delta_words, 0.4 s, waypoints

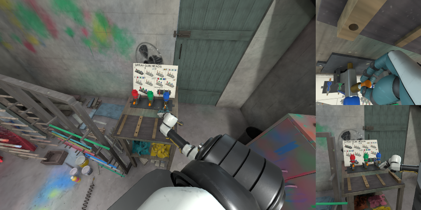R 62 648 603, 12 2 99, -49 87 4, 6, tips 14 36 124, 24 55 125, 6 60 125, -10 43 56, -22 42 51. Base. Head -40 45. Camera 1538, 0 71 70, 100 0 0

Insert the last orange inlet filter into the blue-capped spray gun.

R right 2 away 13 tipaway 1 cw 1 close 6t504527488i497487494m499484493r500500500l500500500 B500500500
